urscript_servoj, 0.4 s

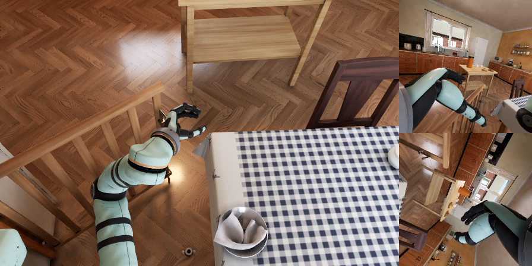R joints 106 10 40 120 84 134 22, 525 -429 1148, 28 -87 -40, 95 30 2, 28, tips 13 20 104, 18 60 105, 3 61 105. L joints 79 97 -15 126 117 -49 95, 482 137 1131, 7 -87 -49, -98 3 -19, 81, tips 13 10 103, 18 -89 104, 3 -89 105. Torso joints 89. Camera 109 -358 1779, 52 -9 -85, -12 -99 3
servoj([1.8438, 0.1707, 0.7066, 2.0892, 1.4664, 2.3405, 0.3860]) # right
rq_move(167) # right
set_thumb([0.013, 0.020, 0.104]) # right
set_index([0.018, 0.060, 0.105]) # right
set_middle([0.003, 0.061, 0.105]) # right
servoj([1.3775, 1.6942, -0.2622, 2.2002, 2.0384, -0.8636, 1.6555]) # left
rq_move(0) # left
set_thumb([0.013, 0.010, 0.103]) # left
set_index([0.018, -0.089, 0.104]) # left
set_middle([0.003, -0.089, 0.105]) # left
set_torso([0.089])

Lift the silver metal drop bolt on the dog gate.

servoj([1.7814, 0.0715, 0.7485, 2.0708, 1.4390, 2.3023, -0.2757]) # right
rq_move(161) # right
set_thumb([0.013, 0.019, 0.104]) # right
servoj([1.3786, 1.6942, -0.2621, 2.2001, 2.0388, -0.8642, 1.6557]) # left
